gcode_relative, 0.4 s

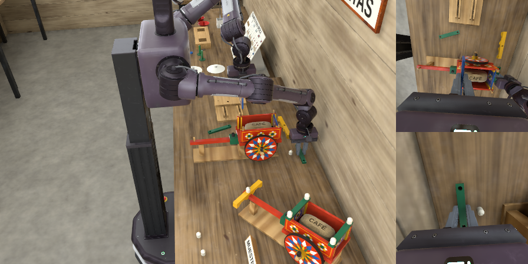R 601 -123 16, 1 0 -100, -100 1 -1, 18. L 345 -19 287, 0 1 -100, 100 0 0, 5. Base. Camera 120 -1361 1153, 2 78 -62, 100 -7 -5

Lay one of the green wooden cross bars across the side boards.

T1 G91 G1 X-0.3 Y-0.9 Z6.2 A0.0 B0.0 C0.0 S0.0
T2 G91 G1 X0.0 Y0.0 Z0.0 A0.0 B0.0 C0.0 S0.0
